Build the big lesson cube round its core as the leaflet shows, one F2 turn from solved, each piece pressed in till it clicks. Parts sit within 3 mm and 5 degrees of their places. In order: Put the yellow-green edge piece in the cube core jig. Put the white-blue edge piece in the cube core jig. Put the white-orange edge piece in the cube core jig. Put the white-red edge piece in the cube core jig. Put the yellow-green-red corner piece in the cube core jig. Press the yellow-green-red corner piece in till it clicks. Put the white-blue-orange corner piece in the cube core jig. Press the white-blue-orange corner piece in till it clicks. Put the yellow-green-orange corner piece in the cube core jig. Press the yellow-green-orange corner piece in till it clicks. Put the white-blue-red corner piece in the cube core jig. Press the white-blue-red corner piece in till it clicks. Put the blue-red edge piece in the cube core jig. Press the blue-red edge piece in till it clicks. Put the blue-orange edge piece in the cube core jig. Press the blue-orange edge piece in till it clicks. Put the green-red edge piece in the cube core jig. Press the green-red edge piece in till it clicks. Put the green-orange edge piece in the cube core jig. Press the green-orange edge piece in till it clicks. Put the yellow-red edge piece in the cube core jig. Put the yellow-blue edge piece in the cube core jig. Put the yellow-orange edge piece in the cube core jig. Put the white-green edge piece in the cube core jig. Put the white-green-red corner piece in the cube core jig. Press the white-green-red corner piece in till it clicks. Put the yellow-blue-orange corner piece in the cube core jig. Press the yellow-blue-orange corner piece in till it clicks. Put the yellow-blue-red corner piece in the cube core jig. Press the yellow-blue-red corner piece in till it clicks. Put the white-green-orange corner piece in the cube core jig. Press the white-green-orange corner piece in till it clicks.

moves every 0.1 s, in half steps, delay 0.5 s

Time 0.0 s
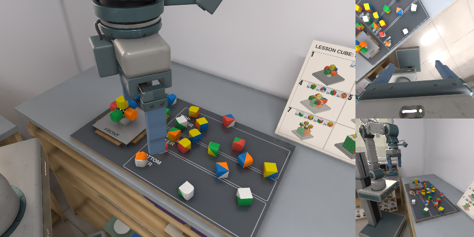C540 R489558319499600500541500409110e402490316

hold
R500504500
R500518500e500518500
R500536500e500536500
R500548500e500546500
R500552500e500544500
R500550500e500542500
R500544500e500542500
R500540500e500542500
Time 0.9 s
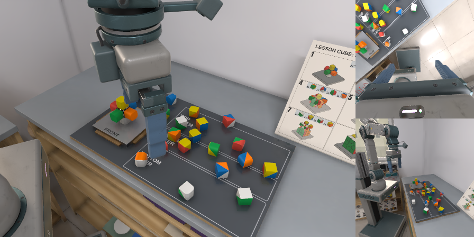C540 R489560319499600500541500409110e402491316

R500536500e500542500
R500526500e497540500
hold
hold
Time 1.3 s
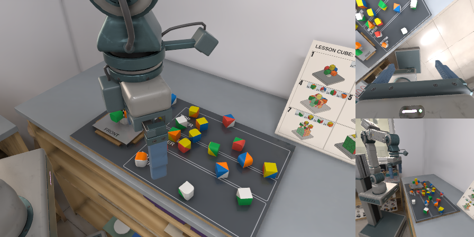C540 R489571319499600500541500409110e402500316

hold
hold
R500502500
R503502503500494500460
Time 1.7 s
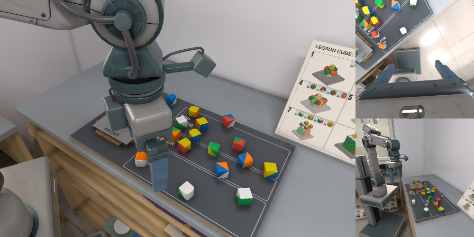C540 R489578319499600500541500409110e402509316

R511502512500474497460
R523508528503452494460
R542526554506428492468
R561544577509414492500
R568558590509410492500
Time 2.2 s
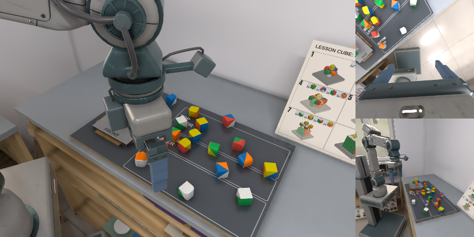C540 R489578319499600500541500409110e402510316

R568564590510412493500
R567566591510416496500
R567570588511418498500
R565572587510418499500
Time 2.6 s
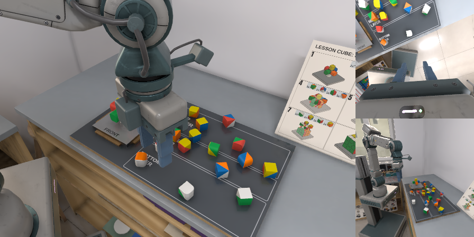C540 R494581325502600503569500427038e406510317

R563574584511418500500
R560576584511416503500
R557580578510414505500
R553584574511412506500
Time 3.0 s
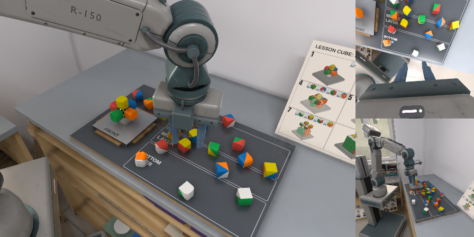C540 R508594344501599511599501484038e423513322

R545584562510414507500
R529570539507428507500
R514548520504448504500
R504522507501474501500
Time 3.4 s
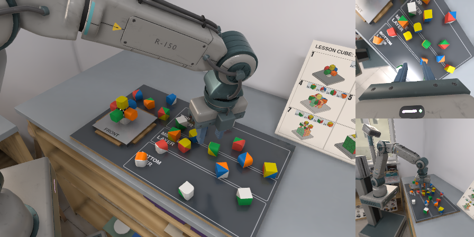C540 R521609363491598517590501544038e447523328

R501506501500492500500
hold
hold
R499512501
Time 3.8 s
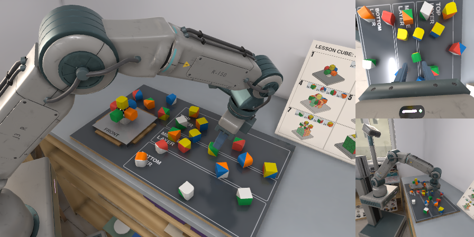C540 R530626375475596513549501587038e468540334

R499526501
R499538501
R500538500
R500530500
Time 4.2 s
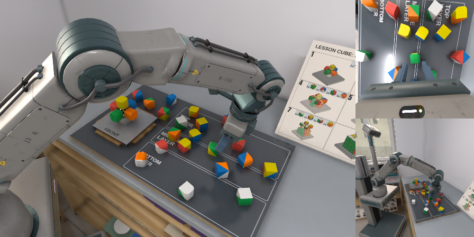C540 R531629376473596511538500593038e471544335

R500518500
hold
hold
R500500500500498500462
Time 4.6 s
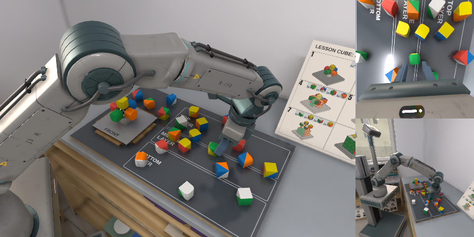C540 R530634376473596511538500592038e472545335

hold
R499500499500500500500
hold
hold
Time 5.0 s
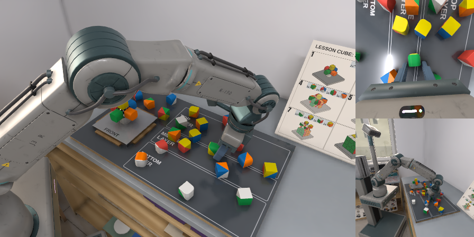C540 R530638377473596511538500592038e473547335

hold
R500474500500502500500
R496446501500508500500
R474430505501534499500
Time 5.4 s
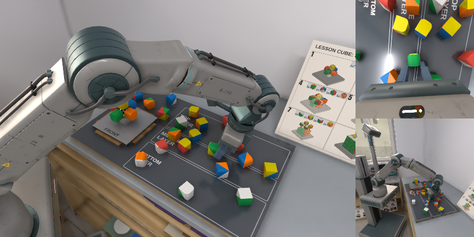C540 R530638377473596511537500593028e473547335

R447430508501558501500
R418440509501570501500
R396456512500572500500
R385472515500570500500
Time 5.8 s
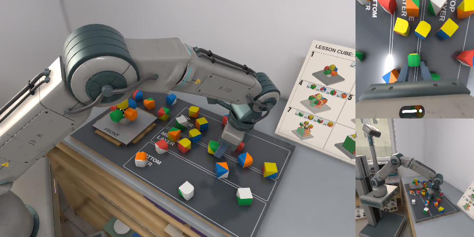C540 R530634377473596511539500592028e473546335

R382480515501568501500
R382490515501566501500
R381494513501566501500
R381498516500566503500
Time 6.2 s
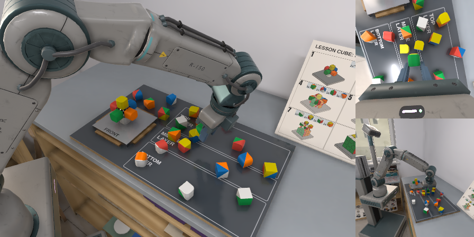C540 R517621378480596522573500568028e459531332

R383500516500566503500
R389504519501566501500
R396506521501566501500
R416506522501560501500
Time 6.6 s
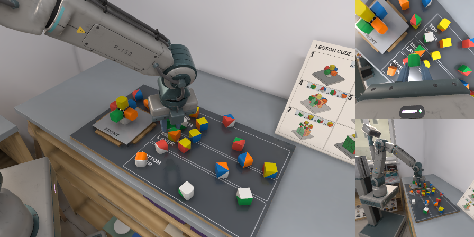C540 R492618381494596529597499524028e433516329

R443506521501554501500
R470504515500536503500
R488502508500516503500
hold
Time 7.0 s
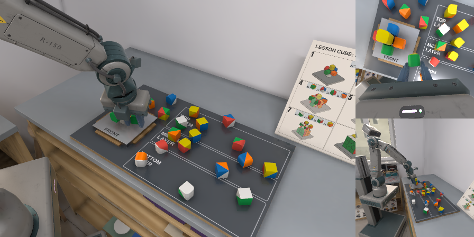C540 R471618384506596529598500481028e410510324

hold
R501522501
R501548501500498500500
R500560503
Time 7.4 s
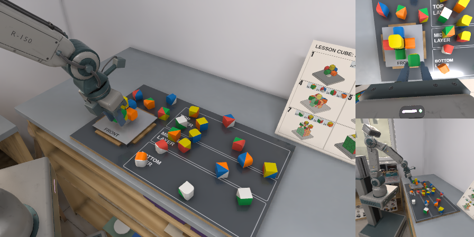C540 R457620388516596525584500446028e402510321

R498554504
R496544507
R491530511
R485516517
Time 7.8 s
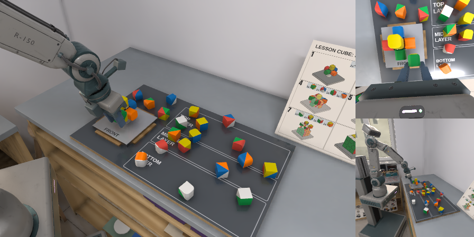C540 R457623389516596525584501445028e403510322

R478506521
R474502525
R475500526
R488500522
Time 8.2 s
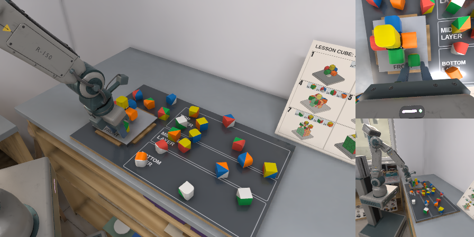C540 R457633390515596525584501446028e412511328

R499500520
R507500516
R509500516
hold
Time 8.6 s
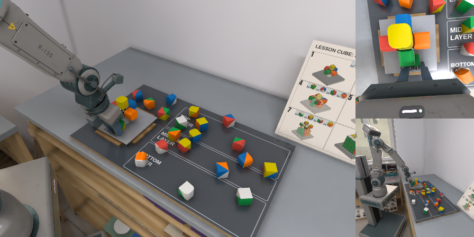C540 R452635394516596524584500446028e413512330

R508500512503498497500
R503500503
R497498494
R496498493
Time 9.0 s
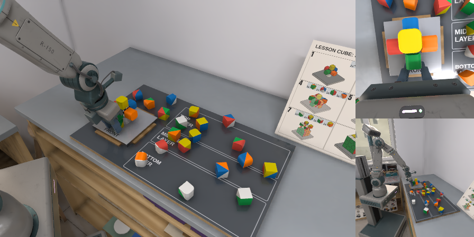C540 R451635397515596524584500446028e414512332

hold
R496498493
hold
R496498493500500500510
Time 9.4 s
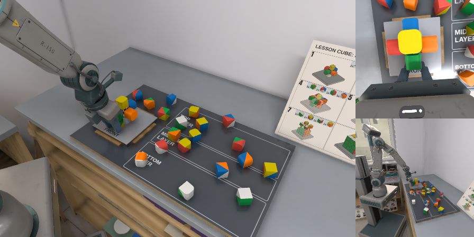C540 R451635397515596524584500446028e414512332

hold
hold
hold
hold
hold
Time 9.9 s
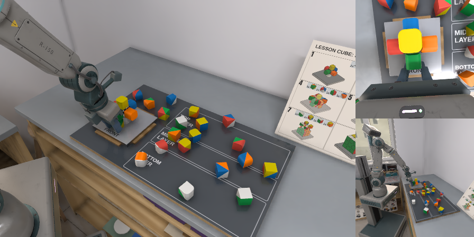C540 R451635397516596525584500446028e413512332

R488476481496488501500
R477452464491472503500
R472430458487448504500
R474424461483428505500
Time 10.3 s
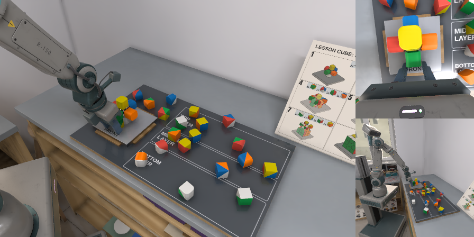C540 R450635396516596525584500446038e413512331

R492422480480416505500
R517426503476408501500
R546444534473402498500
R566462556473400492500
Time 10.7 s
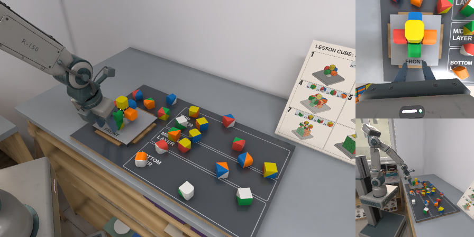C540 R447628391511597523591499458038e407510326

R580480573476400487500
R585494582479402484500
R588508588484402480500
R591518593487402477500
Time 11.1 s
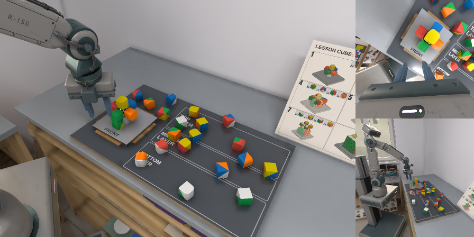C540 R447613388500599513599499511038e401510320

R586528595492402474500
R585538593498402474500
R575548586502402473500
R566560578508402473500
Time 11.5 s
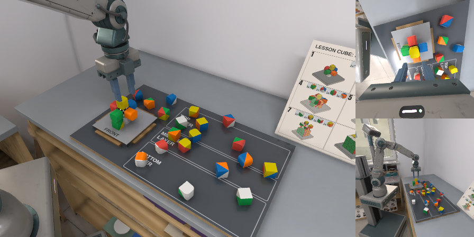C540 R464608404506600495559500581038e419513335

R546564561509412478500
R527558538510428482500
R509540519509454489500
R500518506504480496500
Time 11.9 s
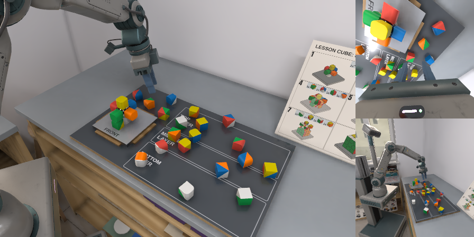C540 R482615424525597502491500600038e433521348

hold
R500500500
R501500499501500499500
R501508499
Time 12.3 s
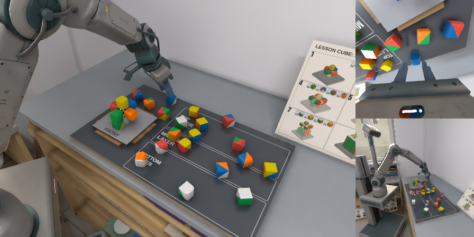C540 R491627435531592524437500578038e443527351

R501520499
R501534499e504510516
R501544499e505514520
R500538500e505512517
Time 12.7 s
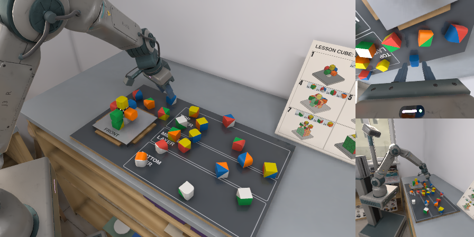C540 R491628435530592527434500575038e445528351

R500524500e504508513
R500510500e501502504
Re501502501
hold
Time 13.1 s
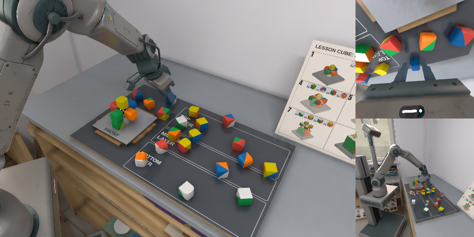C540 R491633435531591527434500575038e445529352

R500498500500500500461
hold
hold
hold
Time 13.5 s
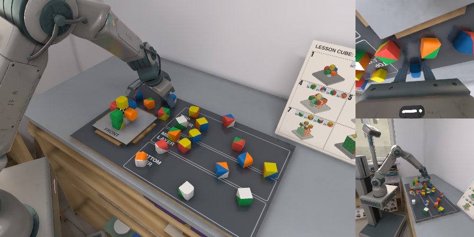C540 R491638435531591527434500575038e446530355

hold
hold
R501470499500506500500
R500438497500518500500
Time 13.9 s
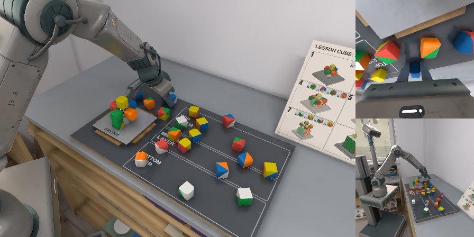C540 R491638435531591527434500575028e446531355

R499410496500548500500
R494402497499580501500
R484400498500598500500
R475408499500602500500
R462426500500604500500
R448446503499604501500
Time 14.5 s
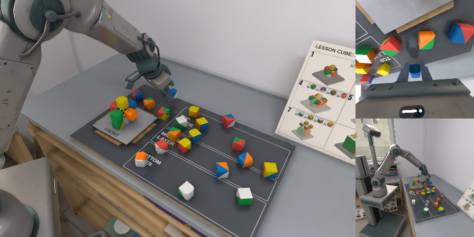C540 R492632435532591525438500579028e444528353

R436472505499602501500
R429496504500602500500
R428522499500602500500
R429538495499602501500
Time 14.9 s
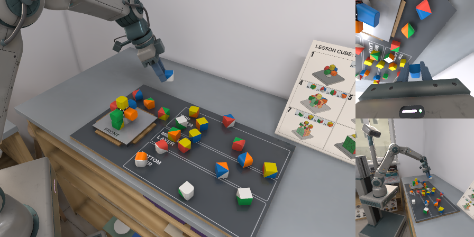C540 R487609434540591498507499600028e433525358

R437552488499602501500
R444560484500602503500
R454566475501602501500
R467566468501598501500
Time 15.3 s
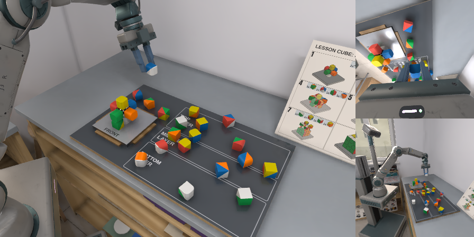C540 R474605435528592471574499568028e429531370

R483556467501584501500
R492540471501564501500e507494490
R499522482500536500500
hold
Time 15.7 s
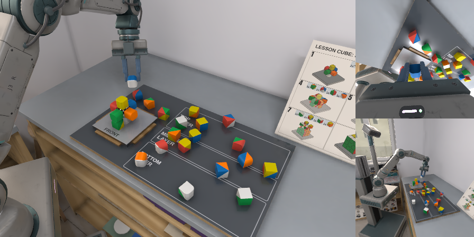C540 R461616432500591459600500499028e429537377

hold
hold
hold
R502518493
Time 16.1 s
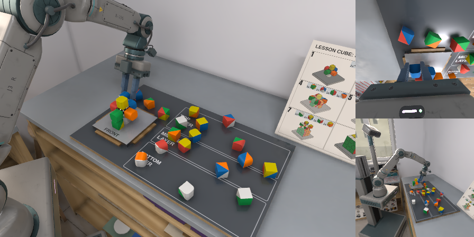C540 R457626426478591466585500447028e431537376

R505534485
R506536483
R510526485
R516516482
R523506478
